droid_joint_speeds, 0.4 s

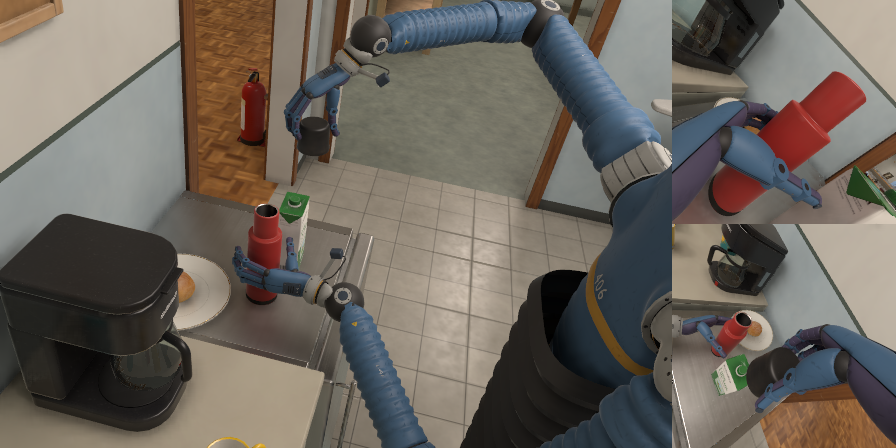R joints 126 64 -119 112 -84 52 -166, 682 -340 327, 0 0 -100, 85 53 0, 77, tips 14 0 145, 22 91 143, 6 92 143, -11 86 139. L joints 23 6 -48 99 -47 -43 152, 748 -187 84, 64 -77 0, -77 -64 0, 111, tips 15 22 141, 23 -105 142, 6 -105 142, -10 -106 137. Torso joints 477. Camera 464 827 958, 10 -80 -60, -97 -21 12

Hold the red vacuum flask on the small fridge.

[0.00, 0.00, 0.00, 0.00, 0.00, 0.00, 0.00, 0.46, 0.000, 0.000, 0.000, 0.000, 0.000, 0.000, 0.000, 0.000, 0.000, 0.000, 0.000, 0.000, 0.03, -0.07, -0.01, -0.08, -0.04, 0.01, 0.02, 0.17, 0.000, -0.021, 0.004, 0.000, 0.021, 0.000, 0.000, 0.018, 0.000, 0.000, 0.022, 0.000, 0.002]
